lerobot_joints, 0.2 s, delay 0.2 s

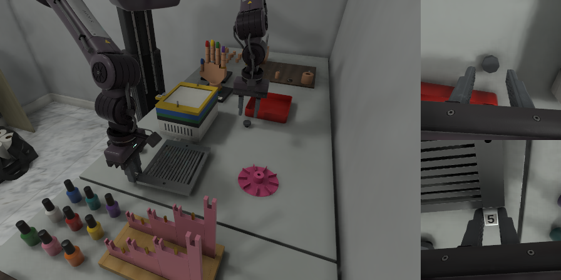R joints 79 26 -122 42 -56 19 77, 602 -330 25, 0 0 -100, 61 -79 0, 19. L joints 85 8 -122 56 -59 14 92, 581 100 59, 0 0 -100, -77 -63 0, 42. Torso joints 814. Base. Camera 1091 -424 495, -64 46 -61, 58 82 0
{"right_j1.pos": 78.9, "right_j2.pos": 26.0, "right_j3.pos": -121.8, "right_j4.pos": 41.9, "right_j5.pos": -56.2, "right_j6.pos": 18.6, "right_j7.pos": 76.9, "right_grip.pos": 18, "left_j1.pos": 85.4, "left_j2.pos": 8.3, "left_j3.pos": -122.5, "left_j4.pos": 55.6, "left_j5.pos": -58.9, "left_j6.pos": 13.7, "left_j7.pos": 91.8, "left_grip.pos": 38, "t1.pos": 813.6, "forward.pos": 0.0, "left.pos": 0.0, "turn_left.pos": 0.0}

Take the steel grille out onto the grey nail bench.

{"right_j1.pos": 77.9, "right_j2.pos": 25.8, "right_j3.pos": -121.7, "right_j4.pos": 40.9, "right_j5.pos": -55.4, "right_j6.pos": 18.8, "right_j7.pos": 76.6, "right_grip.pos": 0, "left_j1.pos": 85.4, "left_j2.pos": 8.4, "left_j3.pos": -122.5, "left_j4.pos": 55.6, "left_j5.pos": -58.9, "left_j6.pos": 13.7, "left_j7.pos": 91.8, "left_grip.pos": 38, "t1.pos": 813.6, "forward.pos": 0.0, "left.pos": -0.2, "turn_left.pos": 0.0}
